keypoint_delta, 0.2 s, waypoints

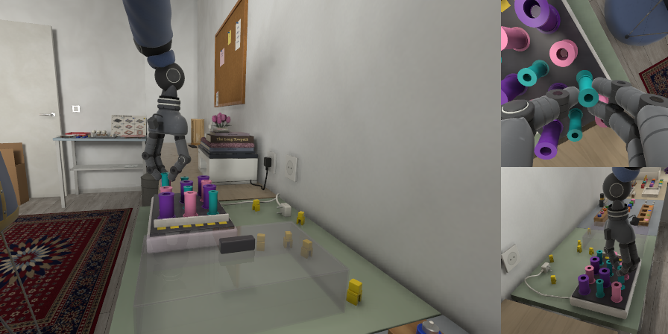R -232 165 737, -5 100 -1, -95 -5 30, 11, tips 0 -17 176, 15 18 178, -15 15 177. Base. Camera 301, 1 18 98, 100 -4 0

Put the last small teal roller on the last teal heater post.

R500517500490500504511501497t500513495i500487495m500490497 B500500500
